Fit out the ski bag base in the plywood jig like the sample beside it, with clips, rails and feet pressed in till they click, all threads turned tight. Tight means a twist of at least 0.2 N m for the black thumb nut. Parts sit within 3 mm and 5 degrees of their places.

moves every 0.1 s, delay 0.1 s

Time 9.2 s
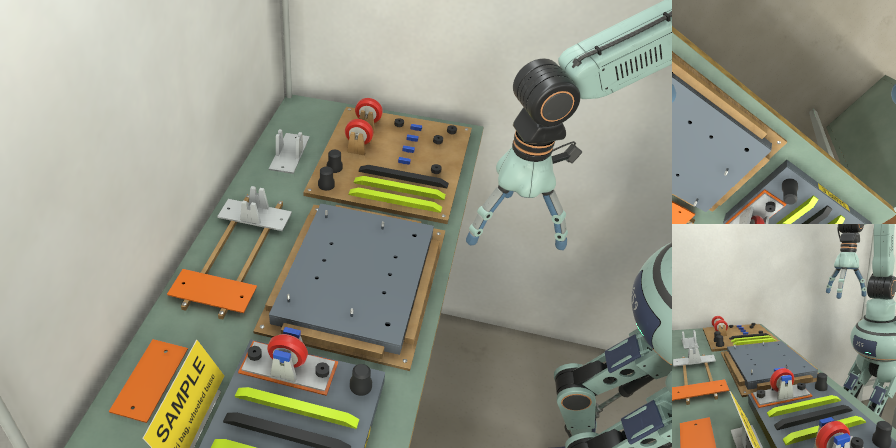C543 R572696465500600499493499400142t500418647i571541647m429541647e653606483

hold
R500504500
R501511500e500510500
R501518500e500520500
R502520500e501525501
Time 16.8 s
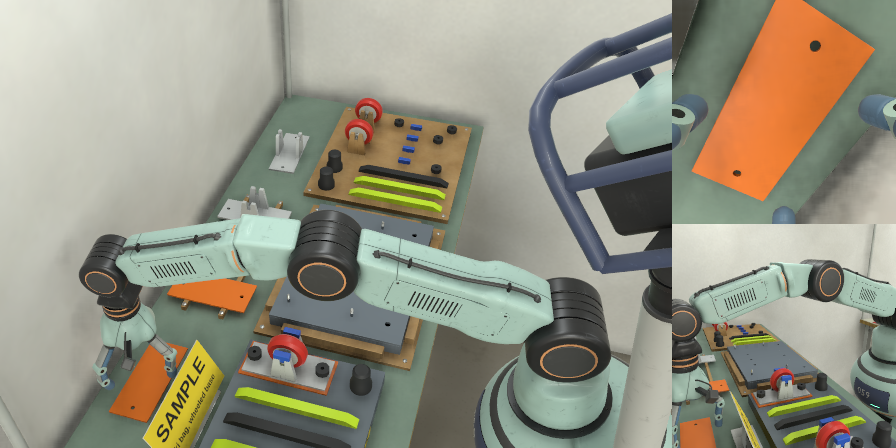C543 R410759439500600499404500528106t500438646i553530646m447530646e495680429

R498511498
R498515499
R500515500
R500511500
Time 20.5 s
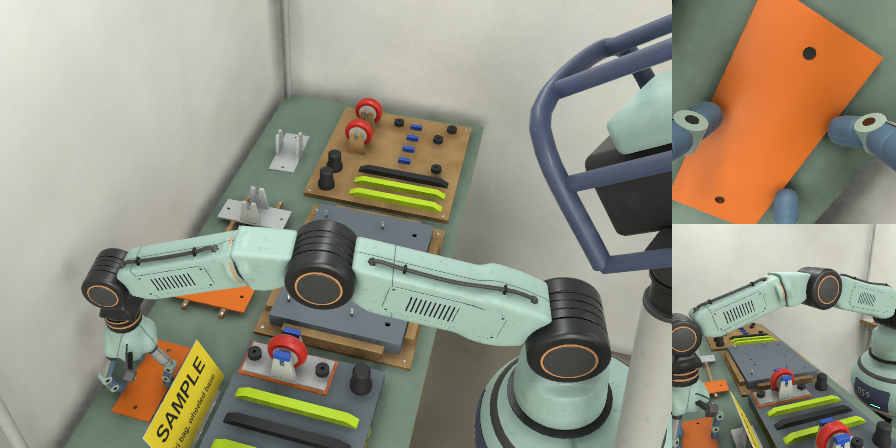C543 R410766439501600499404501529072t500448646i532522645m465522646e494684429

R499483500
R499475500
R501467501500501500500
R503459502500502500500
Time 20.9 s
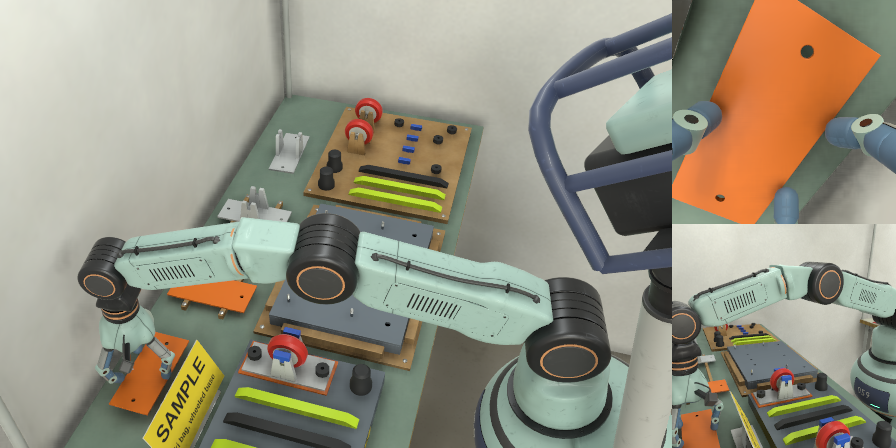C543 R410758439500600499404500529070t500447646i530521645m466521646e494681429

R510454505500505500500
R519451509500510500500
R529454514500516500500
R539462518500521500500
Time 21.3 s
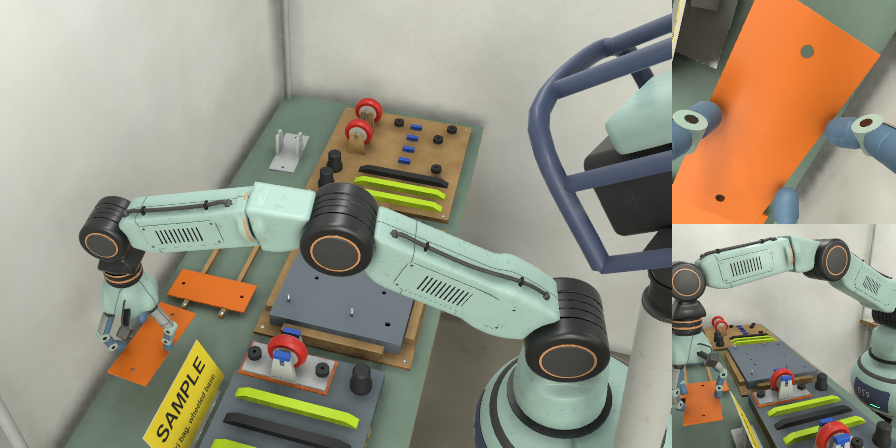C543 R416738442499600499408500540070t500447646i530521645m466521646e500667429

R546473521500525499500
R551482524500528499500
R553492525500529499500
R555498525500529499500
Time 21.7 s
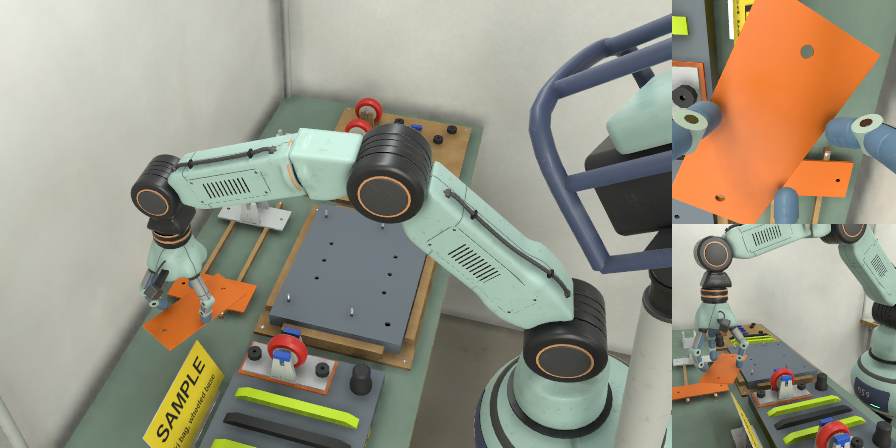C543 R436728452499600499430500572070t500447646i530521645m466521646e516644432

R555504525500529499500
R554508525500529499500
R554512525500529499500
R553515525500529499500
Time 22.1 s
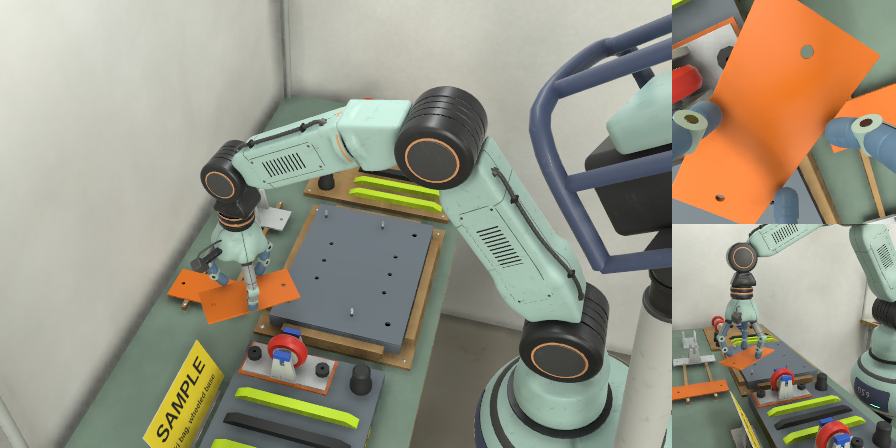C543 R460730463499600499469501595070t500447646i530521645m466521646e531631433

R552519524500528499500
R551522524500528499500
R545525521500525500500
R539528518501520500500
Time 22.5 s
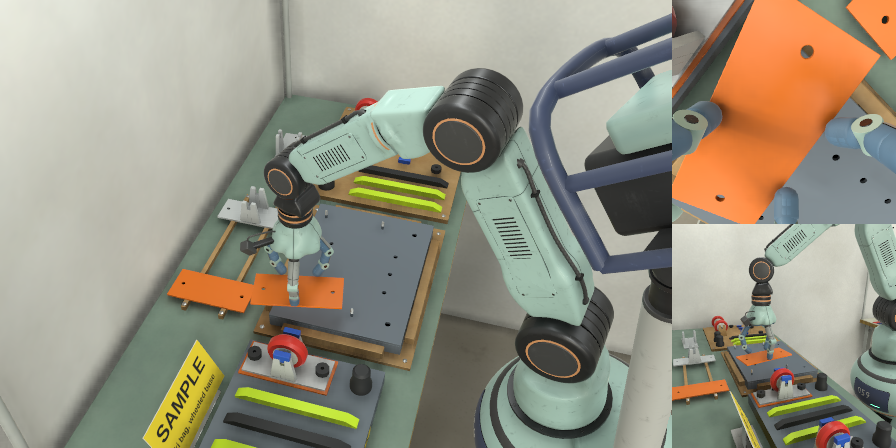C543 R483739473499600499511501599070t500447646i530521645m466521646e541625435

R527523512501514499500
R512514505500507499500
R503509501
R500511500
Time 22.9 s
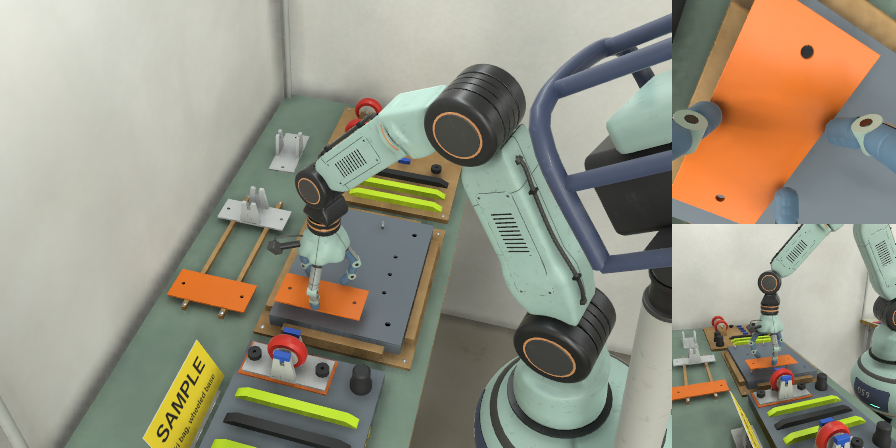C543 R492748478499600499529501596070t500447646i530521645m466521646e542625438

R500509500
R500504500
hold
hold
R499501500
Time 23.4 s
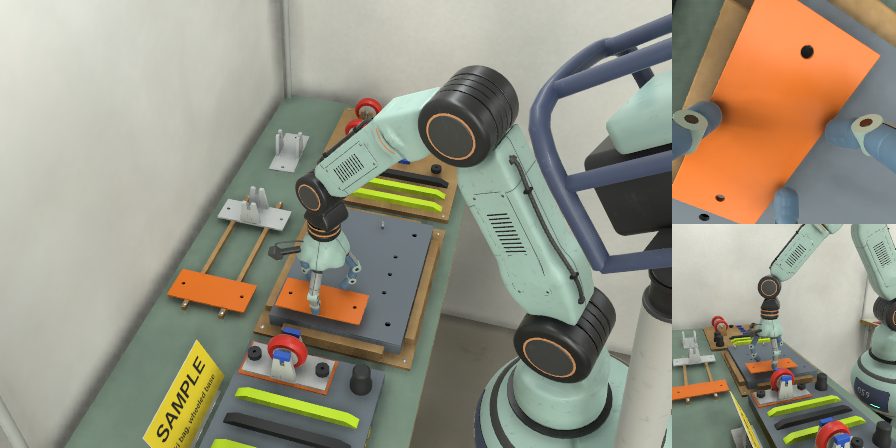C543 R492751478499600499529501596070t500447646i530521645m466521646e540627440

R497501501
R497501501
R497502501
R497503501
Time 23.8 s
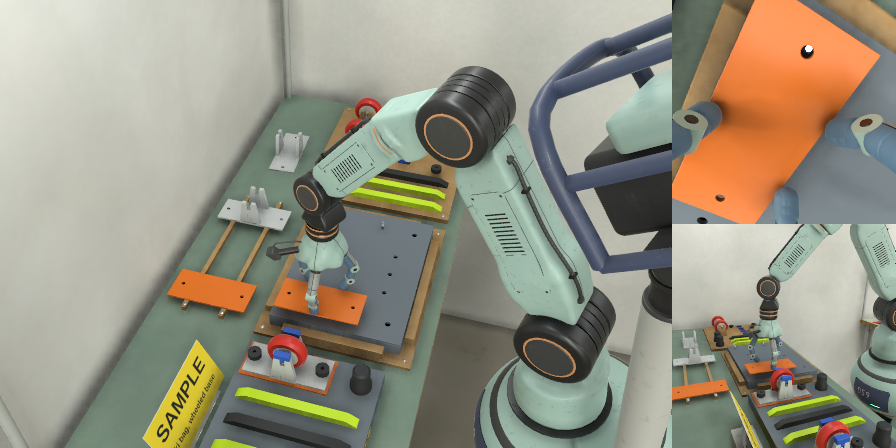C543 R491751478499600499529501596070t500447646i530521645m466521646e539627440

R499504500
R500504500
R500505500
R500505500
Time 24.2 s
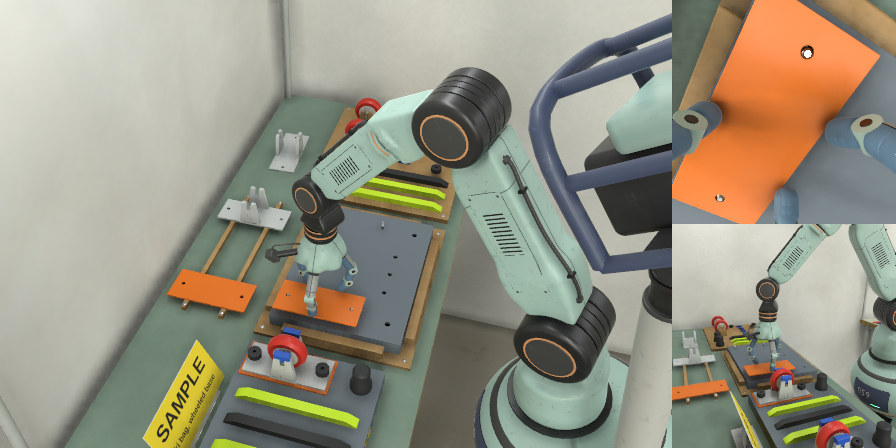C543 R491753478499600499529501596070t500447646i530521645m467521646e538628441

R500506500
R500505500
R500505500
R500504500
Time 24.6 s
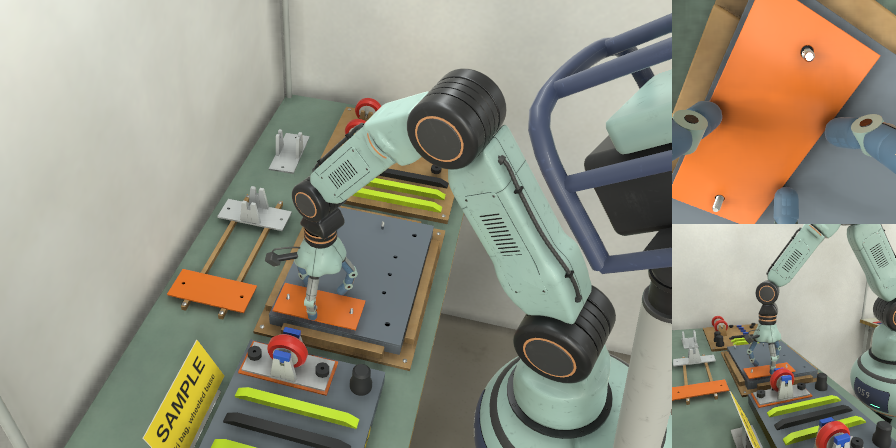C543 R491756478499600499529501596070t500447646i530521645m467521646e537629442

R500503500
R500502500
hold
hold
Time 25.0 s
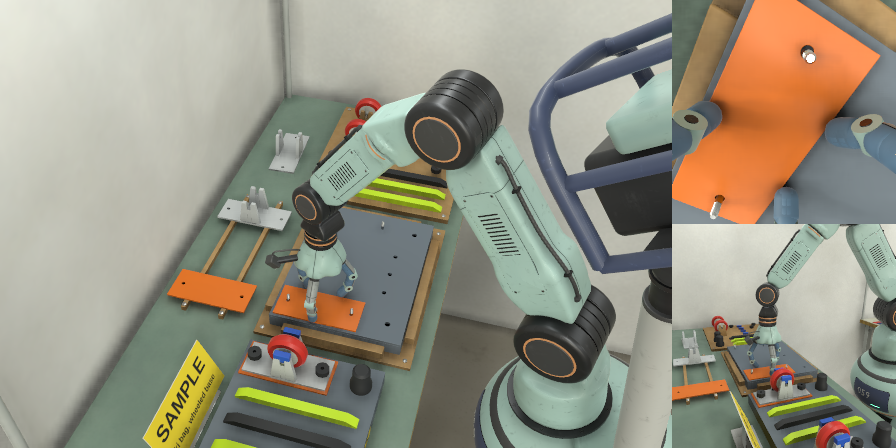C543 R491757479499600499529501596070t500447646i530521645m467521646e536630442

Ri498495500
Rt500505500i502497501m499499501
Rt500502500i510502501m492502501
Rt500499500i515505501m488505501
Rt500499500i514506500m488505500
Ri508504500m493503500
Rm497501500
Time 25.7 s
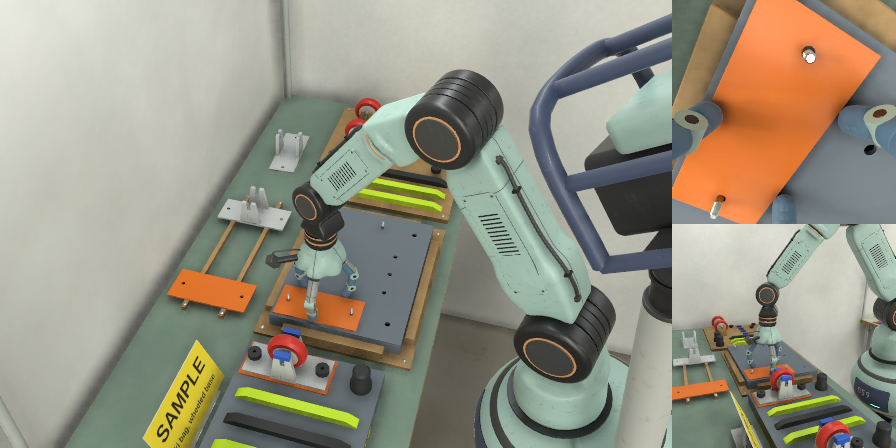C543 R491757479499600499529501596086t500448646i543525647m457525647e536630442

hold
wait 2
R500498499t500491500i506503500m494504500
R500496500t500489500
R499493500500499500500t500493500
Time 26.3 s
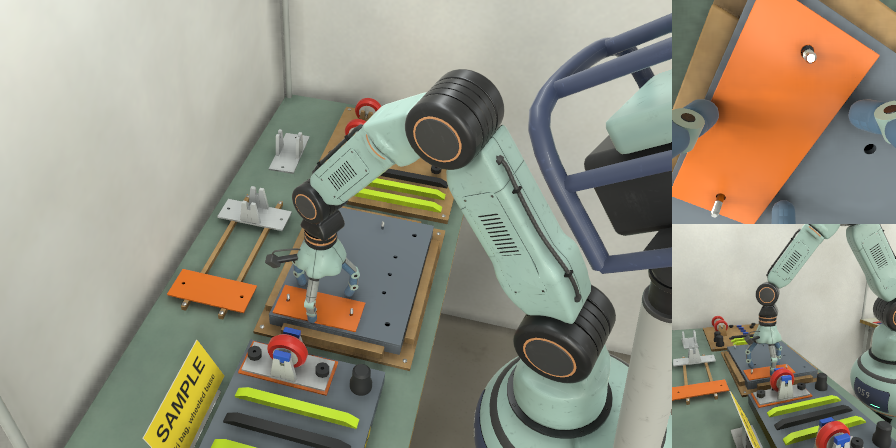C543 R491756478499600499529501596098t500442647i549528647m451528647e536629442

R496490501500496500500t500499500
R487486503500488500500t500502500
R478484504500479500500
R468486506500470500500
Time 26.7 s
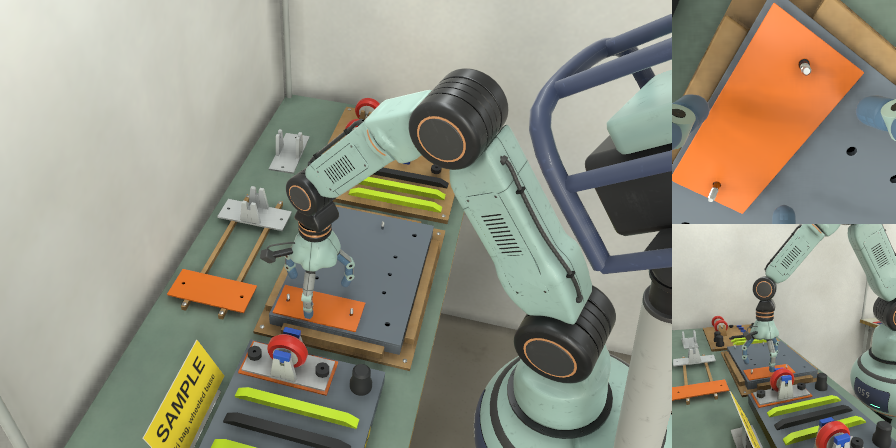C543 R487751479499600499516501599104t500439647i551530646m448530647e537629441

R461489508500463500500
R457492509500460500500
R456495509500459500500
R456499508500459500500
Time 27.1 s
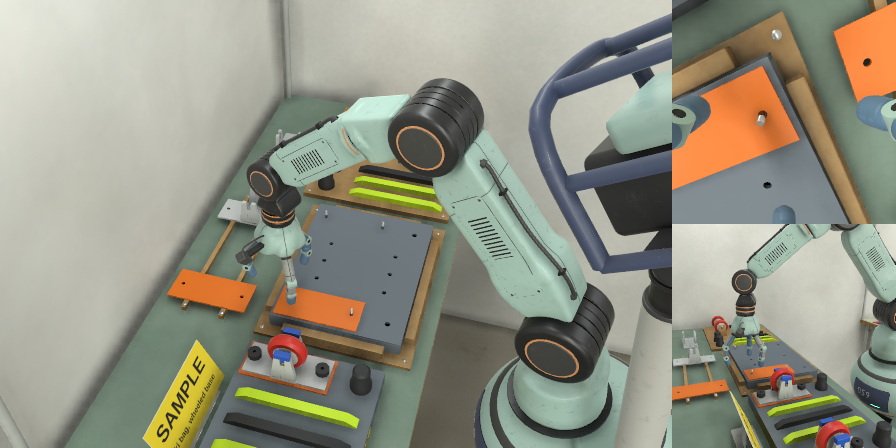C543 R470746482500600499461501592104t500440647i551530646m448530647e531634443

R457502508500459501500
R458506509500459501500
R460510508501461501500
R469513506501471501500
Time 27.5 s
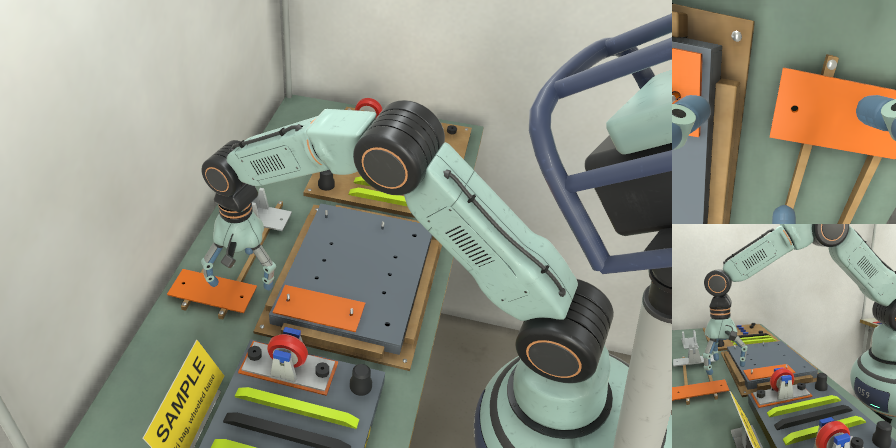C543 R451748486500600499414501552104t500440647i552530646m448530647e520645448

R480513504500481501500
R490511502500490501500
R496509500
R499509500
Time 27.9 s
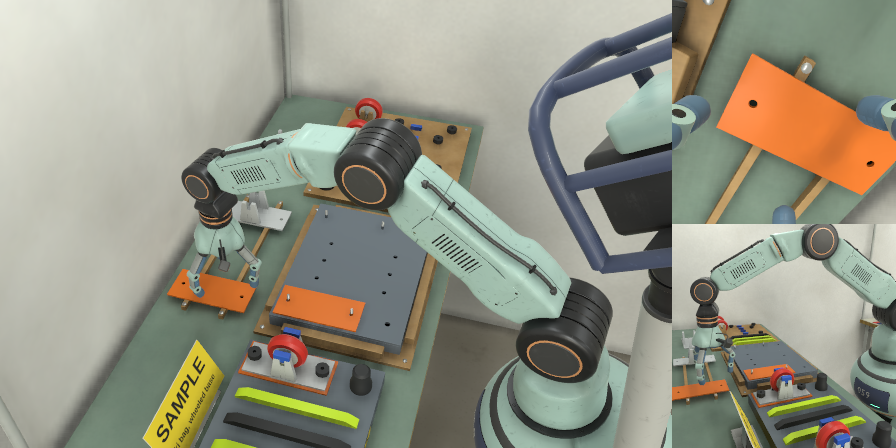C543 R443753487500600500404500528104t500440647i552530646m448530647e513654450

R500509500500500500500
R500506500
hold
hold
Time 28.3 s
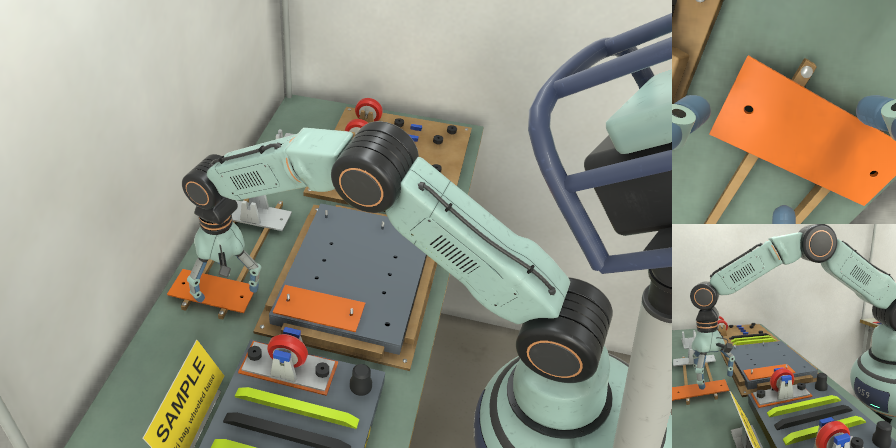C543 R443756487500600500404500528104t500440647i552530646m448530647e512656450

R501500500
hold
R500501500
R500506500
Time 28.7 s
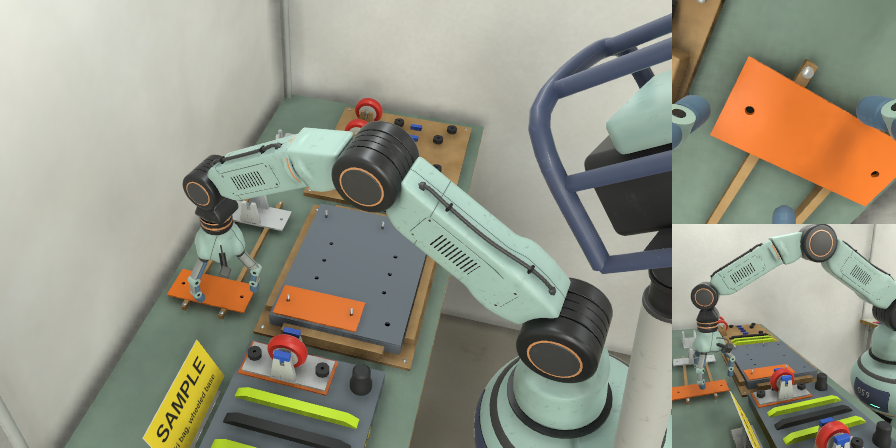C543 R443756487499600500404500528104t500440647i552530646m448530647e512656450

R500512500
R500515501
R500514501
R501511500
